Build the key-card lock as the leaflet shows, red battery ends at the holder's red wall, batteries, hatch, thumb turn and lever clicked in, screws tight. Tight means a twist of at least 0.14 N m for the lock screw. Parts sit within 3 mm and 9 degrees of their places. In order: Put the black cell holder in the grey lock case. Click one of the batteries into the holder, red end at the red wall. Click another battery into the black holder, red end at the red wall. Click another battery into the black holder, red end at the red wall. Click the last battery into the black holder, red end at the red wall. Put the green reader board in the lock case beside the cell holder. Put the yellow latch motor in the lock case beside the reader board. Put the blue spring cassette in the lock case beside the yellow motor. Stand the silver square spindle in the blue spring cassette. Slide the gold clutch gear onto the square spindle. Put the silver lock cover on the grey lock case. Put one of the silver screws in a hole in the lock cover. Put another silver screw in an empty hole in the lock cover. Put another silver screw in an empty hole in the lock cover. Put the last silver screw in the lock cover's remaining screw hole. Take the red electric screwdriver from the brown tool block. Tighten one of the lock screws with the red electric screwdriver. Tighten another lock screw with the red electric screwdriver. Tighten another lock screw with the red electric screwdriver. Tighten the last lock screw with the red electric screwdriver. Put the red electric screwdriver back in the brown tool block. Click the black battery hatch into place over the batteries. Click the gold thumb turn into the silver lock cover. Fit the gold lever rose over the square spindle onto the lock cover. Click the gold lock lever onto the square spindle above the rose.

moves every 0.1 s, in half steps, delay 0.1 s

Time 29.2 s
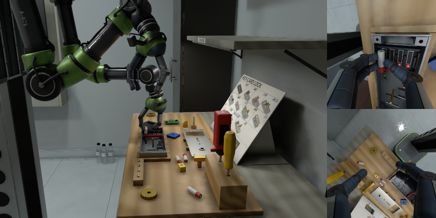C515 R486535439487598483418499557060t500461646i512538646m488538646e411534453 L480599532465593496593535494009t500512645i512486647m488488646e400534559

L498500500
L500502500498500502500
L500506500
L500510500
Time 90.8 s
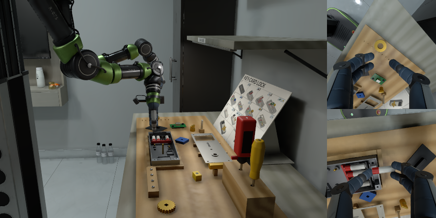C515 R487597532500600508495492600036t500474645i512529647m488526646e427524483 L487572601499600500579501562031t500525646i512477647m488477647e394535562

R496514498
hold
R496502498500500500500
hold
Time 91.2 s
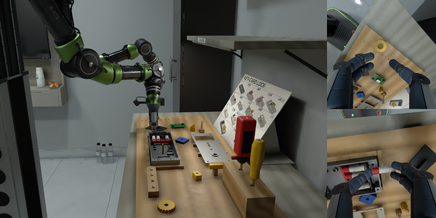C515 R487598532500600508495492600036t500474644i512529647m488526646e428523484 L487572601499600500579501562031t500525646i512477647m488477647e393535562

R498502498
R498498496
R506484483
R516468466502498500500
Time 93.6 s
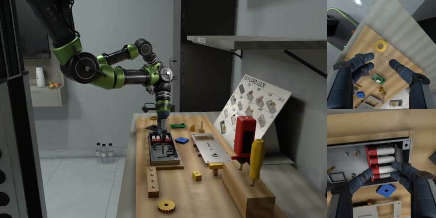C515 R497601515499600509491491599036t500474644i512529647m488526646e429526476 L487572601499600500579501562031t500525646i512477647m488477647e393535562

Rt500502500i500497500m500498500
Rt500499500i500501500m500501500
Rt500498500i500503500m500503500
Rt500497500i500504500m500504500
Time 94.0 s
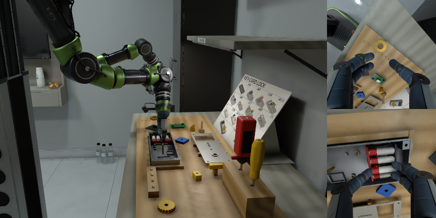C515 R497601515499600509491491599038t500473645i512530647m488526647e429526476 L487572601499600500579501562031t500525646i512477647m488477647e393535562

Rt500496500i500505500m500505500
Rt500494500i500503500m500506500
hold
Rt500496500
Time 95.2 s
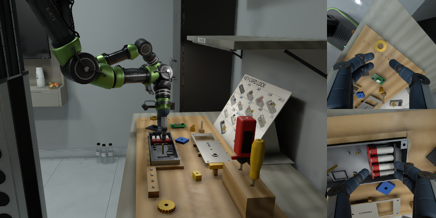C515 R497598515500600509491491599052t500465646i512534647m488534646e428526476 L487572601499600500579501562031t500525646i512477647m488477647e393535562

R498484500
hold
hold
hold
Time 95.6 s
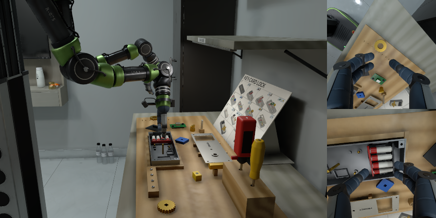C515 R497595516499600509491491599052t500465646i512534647m488534646e428526475 L487572601499600500579501562031t500525646i512477647m488477647e393535562

R500498498497478494500t500505500i500496500m500496500
R500498498492456487500t500512500i500488500m500488500
R500498500486434480500t500512500i500488500
R502498500483422478500t500513500i500488500m500488500
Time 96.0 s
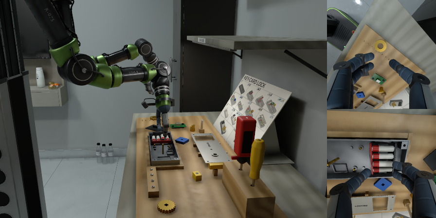C515 R498595515503600507476494597040t500471646i512528647m488528647e426527475 L487572601499600500579501562031t500525646i512477647m488477647e393535562

R504498500479414475500t500503499i500498500m500499500
R504500500475410477500t500506498i500495499m500496499
R504504498472414478500t500501500i500499500m500499500
R504504498472420482500t500505499i500496499m500496499
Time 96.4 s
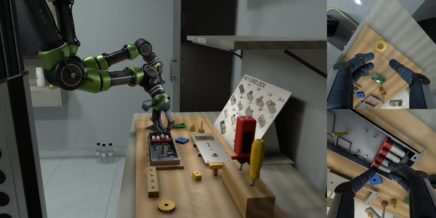C515 R499595516515599498432512572024t500480645i512521646m488521646e418530471 L487572601499600500579501562031t500525646i512477647m488477647e393535562

R502504498475432487500t500508498i500494499m500494499
R502504500479444489500t500499500i500499500m500501500
R500502500487464492500t500502500i500497500m500498500
Rt500497502i500500501m500500501
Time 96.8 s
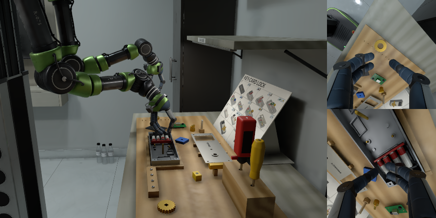C515 R500596516525597491411526537016t500484644i512517646m488518646e411532466 L487572601499600500579501562031t500525646i512477647m488477647e394535562

Rt500501500i500499500m500499500
Rt500506498i500495499m500495499
Rt500499500i500501500m500499500
R498500498i500501501
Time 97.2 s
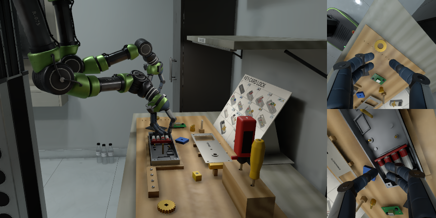C515 R500596516526596491410528532012t500486644i512515646m488516646e410533465 L487572601499600500579501562031t500525646i512477647m488477647e394535562

R498508500500500500500i500502501
R498518500t500498501
R496522502
R494522499
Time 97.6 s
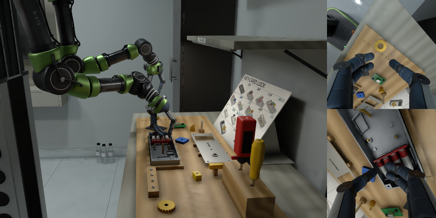C515 R500598516526596491410528532017t500482645i512516647m488516646e411533465 L487572601499600500579501562031t500525646i512477647m488477647e394535562

R490524499i500502500
R488524497i500504501m500503502
R489522495i500506502m500505502
R489520493i500508503m500507503
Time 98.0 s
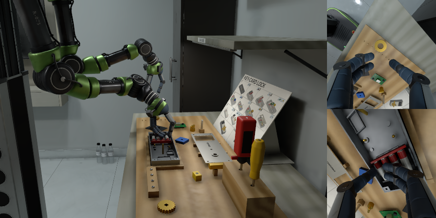C515 R499601516527596491410528532012t500482645i512510644m488511644e411533466 L487572601499600500579501562031t500525646i512477647m488477647e394535562

Ri500511505m500509504
Ri500513505m500512504
Ri500515506m500514505
Ri500517506m500515505
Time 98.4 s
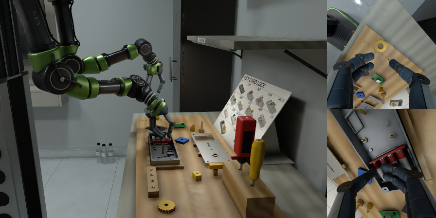C515 R499601516527596491410528532010t500482645i512509643m488509644e410533466 L487572601499600500579501562031t500525646i512477647m488477647e394535562

Ri500518507m500517506
R493512493t500496500i500524507m500522506
R495484493502506502500t500488500i500536505m500534504
R495458491504518500500t500486500i500542504m500539503
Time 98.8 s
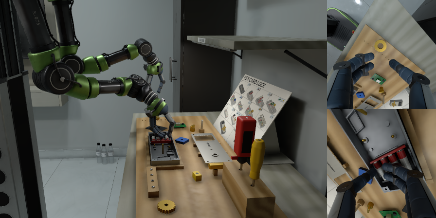C515 R499600516527596491410528533014t500480646i512511644m488512645e410533466 L487572601499600500579501562031t500525646i512477647m488477647e394535563

R494454479514550500500i500540501m500538501
R492464467523580497500i500521499m500517499
R491478455529602493500i500493499m500492499
R490490450531610492500i500482499m500483499
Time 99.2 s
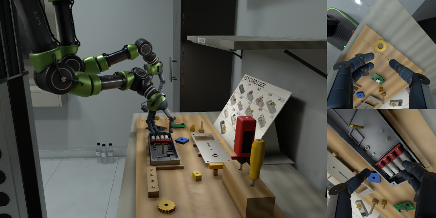C515 R498594512524597492425524561065t500468646i512551647m488549647e411533466 L487572601499600500579501562031t500525646i512477647m488477647e394535562

R490496446533612490500i500482499
R492498447536612486500m500491499
R490496448540610483500i500495500m500496500
R490498448543608481500
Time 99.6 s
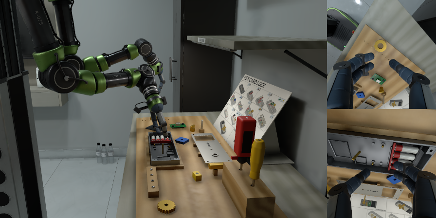C515 R497593504527596496481510598048t500468646i512532646m488532646e414532467 L487572601499600500579501562031t500525646i512477647m488477647e394535562

R488500448547606480500
R488500448549604480500
R488500448550604484500
R490500446552604488500
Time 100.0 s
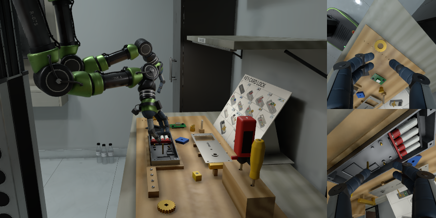C515 R495593494539592503549477584046t500468646i512531647m488531647e410533460 L487572601499600500579501562031t500525646i512477647m488477647e394535562

R492500447551606494500
R490500446550606500500
R490500446548606506500
R490500448545606512500
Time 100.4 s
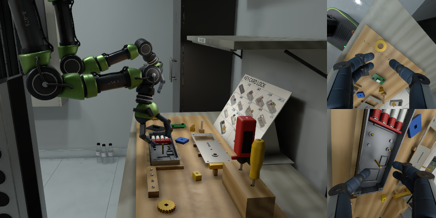C515 R494593487543590504583459537046t500468646i512531647m488531647e407534456 L487572601499600500579501562031t500525646i512477647m488477647e394535562

R492500449542608517500
R492500449540608523500
R494500449535608526500
R494500449529610528500
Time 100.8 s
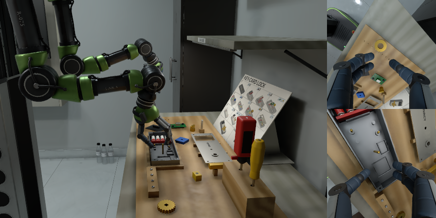C515 R493594478535594502589467469046t500468646i512531647m488531647e405534453 L487572601499600500579501562031t500525646i512477647m488477647e394535562

R494500451525610529500
R492500451521612529500
R492500449519612525500
R492502449516614520500
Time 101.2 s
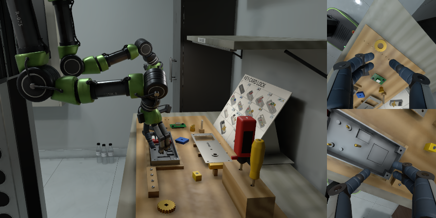C515 R492594469518598498553489416046t500468646i512531647m488531647e405534452 L487572601499600500579501562031t500525646i512477647m488477647e394535562

R490502448514616516500
R490502448511616511500
R490502448509616509500
R490502450507616505500
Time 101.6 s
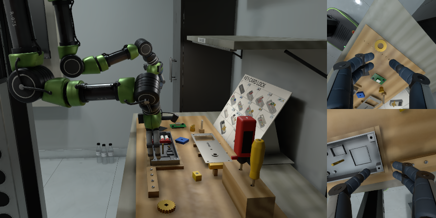C515 R491594460506600498488499401046t500468646i512531647m488531647e400535451 L487572601499600500579501562031t500525646i512477647m488477647e394535562

R490504450508618503500
R490506450506616503500
R490506452504612502500
R491506455502604502500
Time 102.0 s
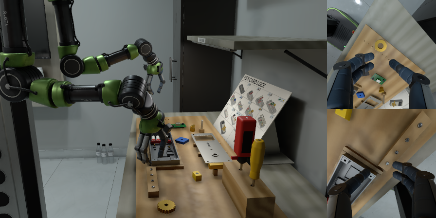C515 R489595451502600500427501432046t500468646i512531647m488531647e391535452 L487572601499600500579501562031t500525646i512477647m488477647e394535562

R492510463502588502500
R495514471502570502500
R496510483500544502500
hold
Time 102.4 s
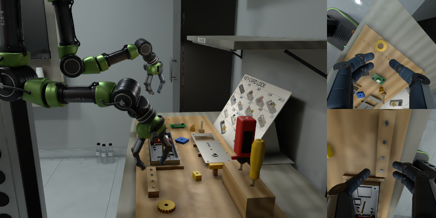C515 R488597445500600500402500479046t500468646i512531647m488531647e386534453 L487572601499600500579501562031t500525646i512477647m488477647e394535562

hold
R498500500
hold
R498502500
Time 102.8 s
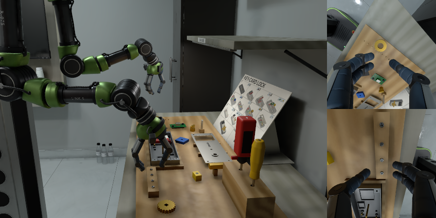C515 R488598444500600500402500482046t500468646i512531647m488531647e386534453 L487572601499600500579501562031t500525646i512477647m488477647e394535562

R498516502
R498530502
R496536502
R498532500
